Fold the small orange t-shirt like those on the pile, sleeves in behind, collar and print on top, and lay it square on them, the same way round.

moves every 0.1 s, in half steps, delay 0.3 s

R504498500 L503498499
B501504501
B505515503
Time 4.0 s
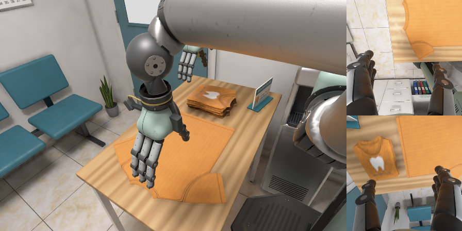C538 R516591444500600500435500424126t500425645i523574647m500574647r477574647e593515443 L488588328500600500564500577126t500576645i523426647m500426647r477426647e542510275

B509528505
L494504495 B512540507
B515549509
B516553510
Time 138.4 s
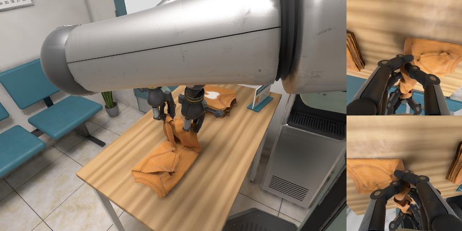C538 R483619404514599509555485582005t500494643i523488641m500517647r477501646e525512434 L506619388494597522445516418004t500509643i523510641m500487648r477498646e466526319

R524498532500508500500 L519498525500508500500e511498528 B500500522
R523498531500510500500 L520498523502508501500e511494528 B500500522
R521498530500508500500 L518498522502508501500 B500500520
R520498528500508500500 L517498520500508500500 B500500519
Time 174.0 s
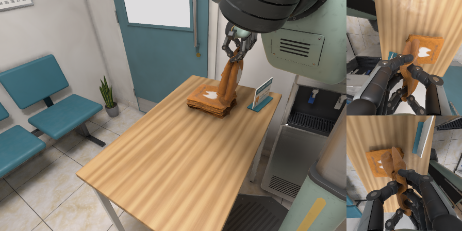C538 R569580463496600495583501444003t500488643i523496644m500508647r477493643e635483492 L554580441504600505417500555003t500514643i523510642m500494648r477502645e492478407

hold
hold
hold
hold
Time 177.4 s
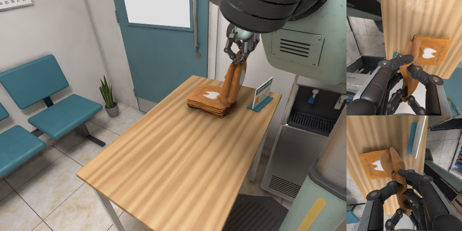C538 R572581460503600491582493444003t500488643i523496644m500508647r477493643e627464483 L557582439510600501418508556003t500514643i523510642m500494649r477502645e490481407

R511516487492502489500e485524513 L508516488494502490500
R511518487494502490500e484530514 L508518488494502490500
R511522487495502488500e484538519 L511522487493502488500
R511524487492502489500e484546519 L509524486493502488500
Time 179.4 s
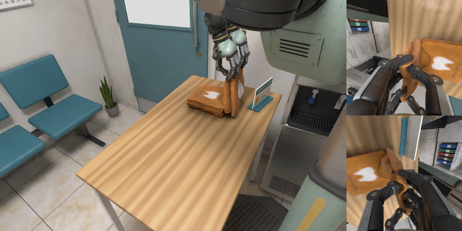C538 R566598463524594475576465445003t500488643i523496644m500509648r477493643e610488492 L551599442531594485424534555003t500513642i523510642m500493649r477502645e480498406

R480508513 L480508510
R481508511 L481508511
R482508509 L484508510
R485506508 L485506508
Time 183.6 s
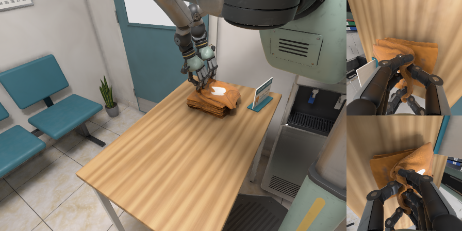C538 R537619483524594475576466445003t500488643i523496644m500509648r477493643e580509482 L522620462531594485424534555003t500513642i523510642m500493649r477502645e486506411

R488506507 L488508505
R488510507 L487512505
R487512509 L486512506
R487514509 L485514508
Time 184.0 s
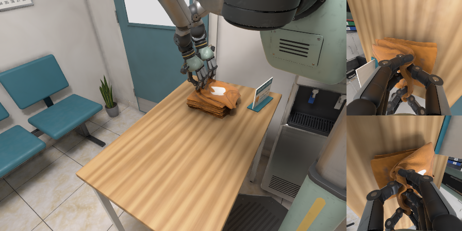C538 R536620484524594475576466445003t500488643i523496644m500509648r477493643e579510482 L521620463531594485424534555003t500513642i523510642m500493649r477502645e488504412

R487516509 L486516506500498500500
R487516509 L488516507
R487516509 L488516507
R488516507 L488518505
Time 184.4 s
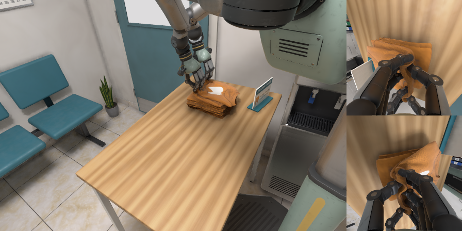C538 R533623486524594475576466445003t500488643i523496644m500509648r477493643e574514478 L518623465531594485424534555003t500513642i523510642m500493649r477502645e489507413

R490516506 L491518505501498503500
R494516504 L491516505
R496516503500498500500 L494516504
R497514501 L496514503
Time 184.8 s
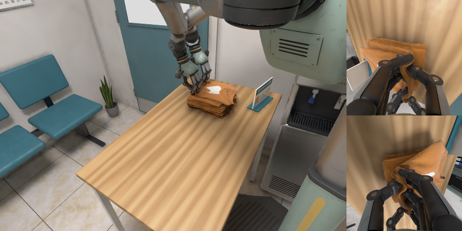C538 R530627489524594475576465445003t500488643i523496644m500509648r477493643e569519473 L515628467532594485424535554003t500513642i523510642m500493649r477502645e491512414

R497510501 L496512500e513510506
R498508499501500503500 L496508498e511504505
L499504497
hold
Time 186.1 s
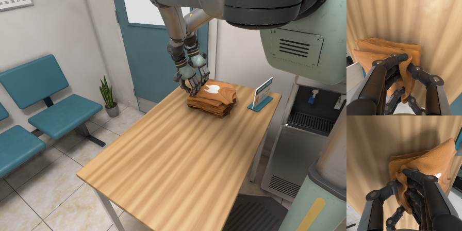C538 R527632491524594476577467446012t500485643i523510646m500515647r477506645e565525469 L513632469531594486422533554012t500516642i523493645m500487647r477490646e493515415

R502494496504500506500 L500494500504500506500t500502500m500496500e500504500
R501494498507500508500e523498522 L497494501507500508500m500500501e495500497
R500494500506500510500 L495494502506500510500
R497494501506500510500 L495492502506500510500e497498496
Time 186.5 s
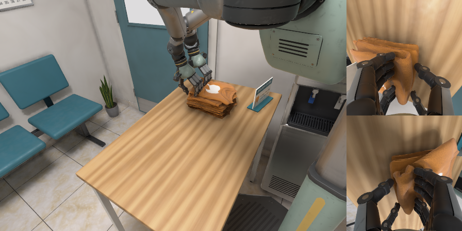C538 R527631491521595478578470445045t500468645i523530646m500531646r477529646e568522472 L512631470528595488422530554046t500532645i523471646m500469646r477471646e492515414

R496494503506500510500 L497494501506500510500e496502498
R496494500506500510500 L496496500506500510500
R496494500506500510500 L495496502506500510500e496504498
R495494502506500510500 L495494502506500510500
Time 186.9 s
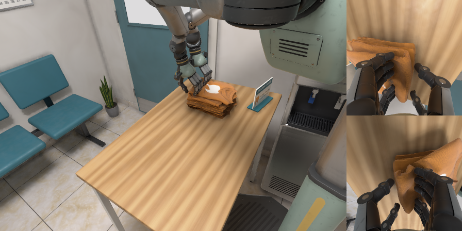C538 R526630492514598483580479444045t500468645i523530646m500530647r477530646e574520478 L511630471521597493420522555045t500532645i523470646m500469647r477470647e490514414

R496494503505500507500 L495494502507500508500
R494492504505500507500 L494494504505500507500e498508499
R493496501505500507500 L493496501505500507500
R493496501505500507500 L493496501505500507500
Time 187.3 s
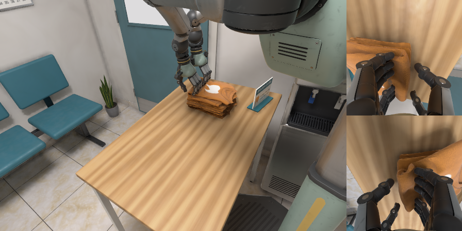C538 R525629493507599488582487444045t500468644i523530646m500530647r477530646e580518482 L509630471514599497418513556045t500532645i523470646m500470647r477470647e488513413

R492496503505500509500 L492496503505500507500e497508496
R491494505505500509500 L491494505505500507500
R490494506 L488496505
R488494507503500504500 L488494507503500504500
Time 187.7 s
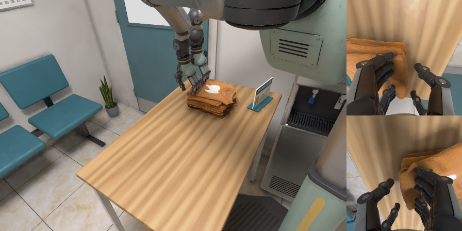C538 R523629494502600492582494443045t500468644i523530646m500530647r477530646e582516484 L507629473509600501418506557045t500532645i523470646m500470647r477470647e487513412

R486494506 L486494506e503508504
R488492505503500504500 L488492507503500504500e500512500
R494490504 L492492503e499510502
R500486500 L497488496e497504501
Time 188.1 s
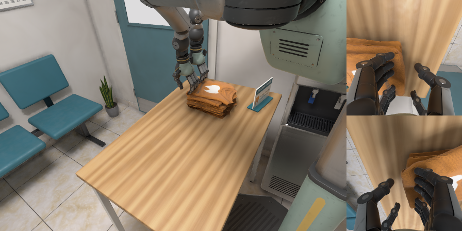C538 R520628496498600494582498443045t500468644i523530646m500530647r477530646e584516484 L505628474506600504418502557045t500532645i523470646m500470647r477470647e486513411

R504478497 L501478494e494496499
R506472496 L504472493
R511466496 L504466491
R513462495 L506462487
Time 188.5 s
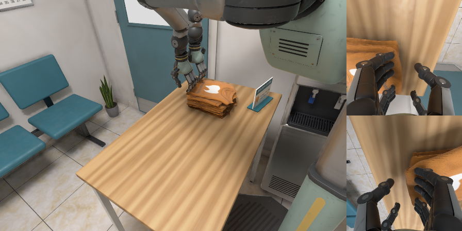C538 R518625497497600495582500443045t500468644i523530646m500530647r477530646e583515484 L503626475504600505418501557045t500532645i523470646m500470647r477470647e485514410

R513462495 L508462488
R514466494 L510466489499498502500
R514472494 L511472487
R517476493 L513474486500500500500
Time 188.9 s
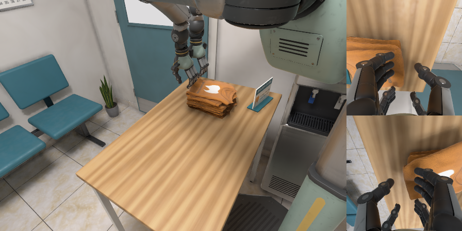C538 R520618496497600495582500443045t500468644i523530646m500530647r477530646e587510486 L504619474504600505418501557045t500532645i523470646m500470647r477470647e482509409

R518478491 L513478486
R519480489 L514480485
R521482488 L517482484
R524482487 L520482481
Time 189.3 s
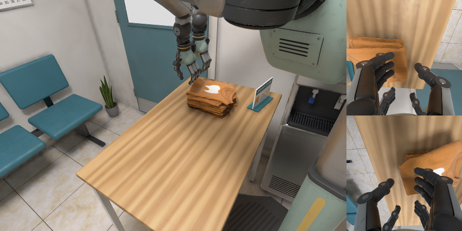C538 R524612495497600495582500443045t500468644i523530646m500530647r477530646e591506488 L506613471504600505418500557045t500532645i523470646m500470647r477470647e480505407

R527484486 L523482480
R527486482 L523484480
R528486483 L524486478
R528486483 L525488476
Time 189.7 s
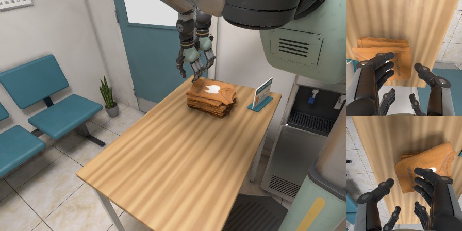C538 R528609493496600495582500443045t500468644i523530646m500530647r477530646e596503490 L510609468504600505418500557045t500532645i523470646m500470647r477470647e479502406

R528488483 L525490476
R524492483 L521492479
R512496488 Le504492502
R504498495
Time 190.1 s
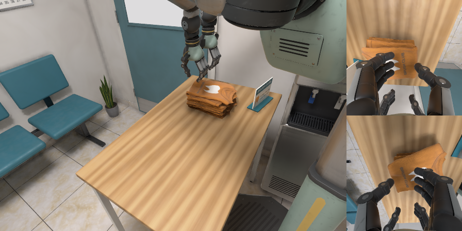C538 R534606490497600495582500443045t500468644i523530646m500530647r477530646e602501492 L516607464504600505418500557045t500532645i523470646m500470647r477470647e478501405

L499498497
hold
L502500496t500503500i500497500m500497500r500497500
L509502495501500503500t500506500i500493500m500494500r500493500
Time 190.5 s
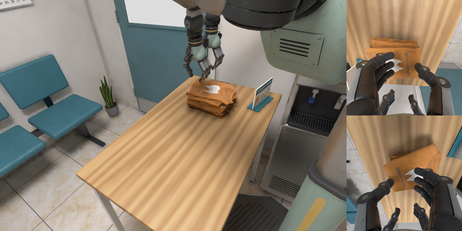C538 R537606488497600495582500443045t500468644i523530646m500530647r477530646e605500493 L518606462504600505418500557045t500532645i523470646m500470647r477470647e478499405

L516506494504500506500t500509500i500490500m500491500r500490500
L519508494504500506500t500511500i500489500m500489500r500489500
L519508494504500506500t500512500i500489500m500488500r500489500
L521510494505500509500t500513500i500488500m500488500r500489500
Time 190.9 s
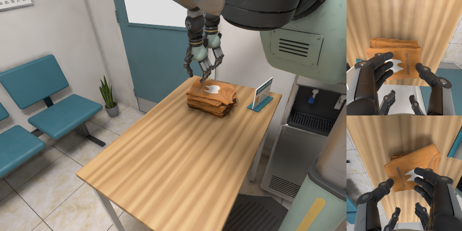C538 R537606488497600495582500443045t500468644i523530646m500530647r477530646e605500493 L519607462502600505418499557051t500535645i523466647m500466647r477466647e479499405

L523512494505500509500t500513500i500488500m500488500r500488500
L525512494505498509500t500513500i500488500m500489500r500488500
L526512493505498509500m500492500r500491500
L526512493505500509500
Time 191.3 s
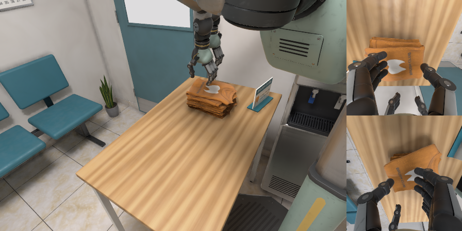C538 R537606488497600495582500443045t500468644i523530646m500530647r477530646e605500493 L523609461496600508418492556078t500548645i523452647m500452647r477453647e482500408

L526512493505500512500
L529514492505500512500
L530514493506500510500
L529514492505498509500
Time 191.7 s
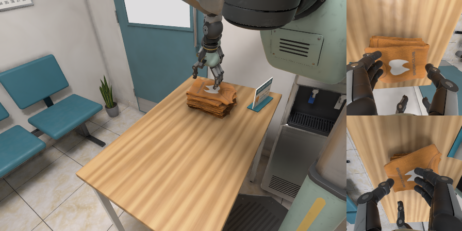C538 R537606488497600495582500443045t500468644i523530646m500530647r477530646e605500493 L528612460489599511418485555098t500558645i523443647m500443647r477443647e487502412

L526514493504498511500
R499498497 L524514492504500511500
L526514493506500510500
L524512492505500509500
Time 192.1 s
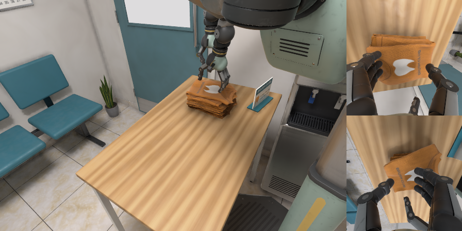C538 R537606488497600495582500443045t500468644i523530646m500530647r477530646e605500493 L534616459482597515419476554099t500559645i523443647m500443647r477442647e495504416

L521510493505500509500
L521508494505498507500
L518508495504498506500
L516508494502500505500
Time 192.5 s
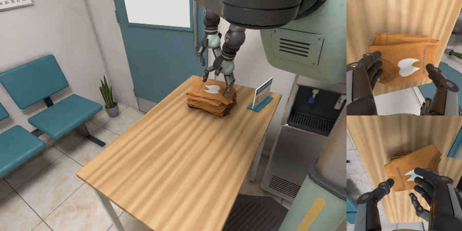C538 R537606489497600495582500443045t500468644i523530646m500530647r477530646e605500493 L539619458474595518421469553099t500559645i523443647m500443647r477442647e504507420

L512506495502500505500
hold
hold
hold
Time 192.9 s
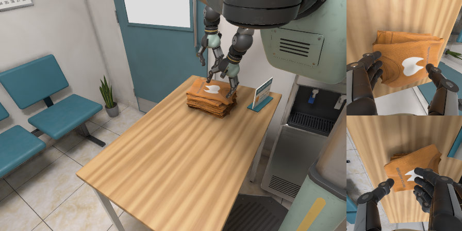C538 R537606489497600495582500443045t500468644i523530646m500530647r477530646e605500493 L543621458470593520423464552099t500559645i523443647m500443647r477442647e511510422

L499500497
L499504497
L498506499
L498508499
L498508499
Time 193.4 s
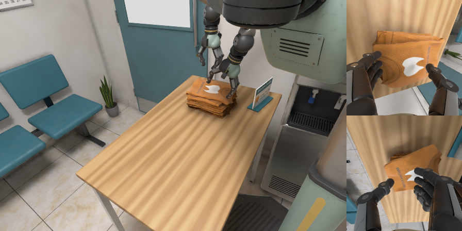C538 R537606489497600495582500443045t500468644i523530646m500530647r477530646e605500493 L543621458469593520423463552099t500559645i523443647m500443647r477442647e512510423

L497506496
L497506496
L498508499
L498508499e496518498
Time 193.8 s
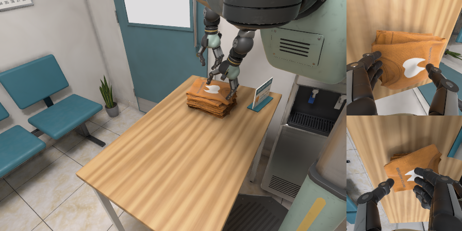C538 R537606489497600495582500443045t500468644i523530646m500530647r477530646e605500493 L543623458469593520423463552099t500559645i523443647m500443647r477442647e512512423

L499506497e487524496
L499506497e493522496
L499508497
L500508496
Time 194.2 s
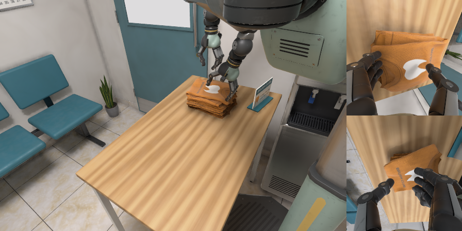C538 R537606488497600495582500443045t500468644i523530646m500530647r477530646e605500493 L543625459469593520423463552099t500559645i523443647m500443647r477442647e512514423

L502508496
L501506498
L501506498
L499508497
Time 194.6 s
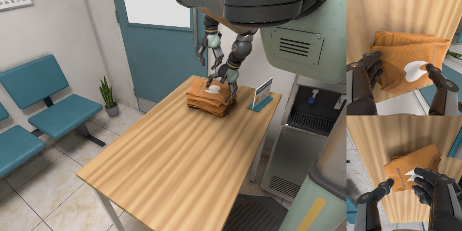C538 R537606489497600495582500443045t500468644i523530646m500530647r477530646e605500493 L543627458469593520423463552099t500559645i523443647m500443647r477442647e511517422

L499508497i500499500
L499496497
Lm500498499
Lt500501500i500498500
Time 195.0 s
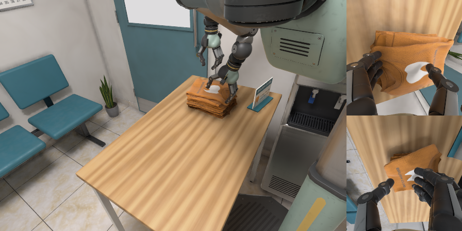C538 R537605488497600495582500443045t500468644i523530646m500530647r477530646e605500493 L543629458469593520423463552098t500559645i523443647m500443647r477442647e512518422

Li500499500
hold
hold
hold
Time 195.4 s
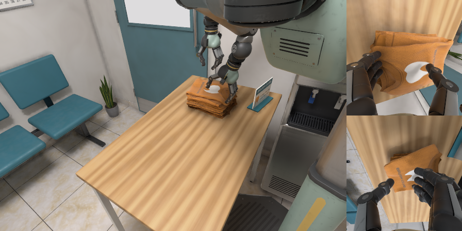C538 R537606489497600495582500443045t500468644i523530646m500530647r477530646e605500493 L543628459469593520423463552099t500559645i523442647m500442646r477442647e511518422

hold
hold
L499500497
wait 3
L501502498
hold
L500500496
L498500495502502501500i500498500m500500501
Li500498499
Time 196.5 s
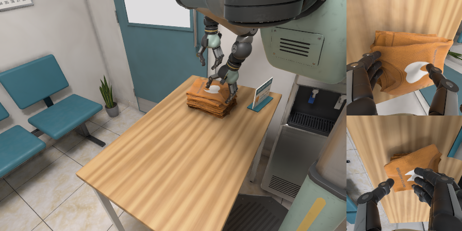C538 R537606489497600495582500443045t500468644i523530646m500530647r477530646e605500493 L543629459469593520423463552100t500560645i523442647m500442646r477442647e512518422

L496500494
L497500492502502501500
L495500491
L495502491500504500500
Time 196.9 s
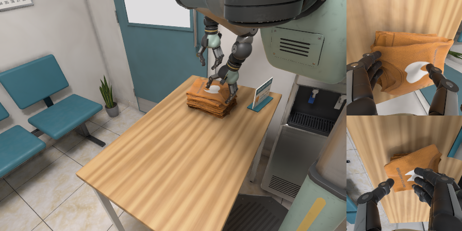C538 R537606489497600495582500443045t500468644i523530646m500530647r477530646e605500493 L543628458469593520423463552100t500560645i523443647m500442647r477442647e511518422

L495500491
L495500491
L495500493501504503500
L495500491i500499501m500499499
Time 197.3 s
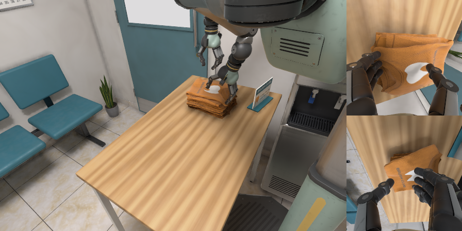C538 R537606489497600495582500443045t500468644i523530646m500530647r477530646e605500493 L542629457470593521424463554100t500560645i523442646m500443647r477442647e510518422

L495502491500504500500
L495500493
L493500492
L495500491502504501500
